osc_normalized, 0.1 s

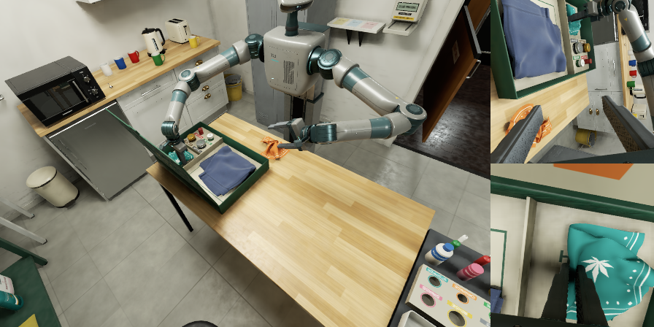R 749 -269 18, 0 -7 -100, 1 -100 7, 11. L 491 224 275, 0 -87 -50, 0 -50 87, 90. Base. Camera 1126 701 978, -45 -51 -74, -66 74 -11

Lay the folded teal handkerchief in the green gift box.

[-0.001, -0.014, 0.003, 0.000, 0.000, 0.000, 0.91, 0.000, 0.000, 0.000, 0.000, 0.000, 0.000, -0.40, 0.000, 0.000, 0.000]
